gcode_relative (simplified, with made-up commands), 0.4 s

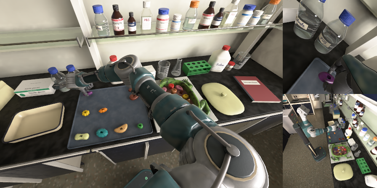R 732 -57 40, 0 -1 -100, 92 -39 0, 13, tips 15 27 124, 15 66 126, 7 44 66, -10 41 58, -21 41 53. Base. Head -38 49. Camera 117 -50 601, 51 -40 -76, -61 -79 0

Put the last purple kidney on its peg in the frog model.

G91 G1 X-30.1 Y-27.7 Z46.7 A0.1 B-0.1 C5.2 S0.0
